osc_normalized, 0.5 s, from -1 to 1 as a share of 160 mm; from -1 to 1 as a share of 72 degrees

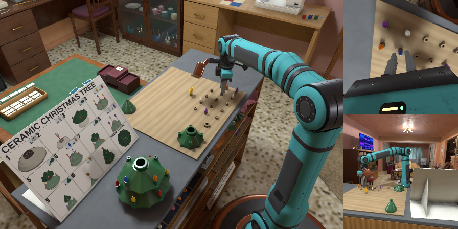R 425 -443 53, 0 0 -100, -38 92 0, 22. Camera 227 590 812, 31 -67 -67, -91 -41 -1

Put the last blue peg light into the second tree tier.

[-0.003, -0.004, -0.078, 0.000, 0.000, 0.000, 0.60]
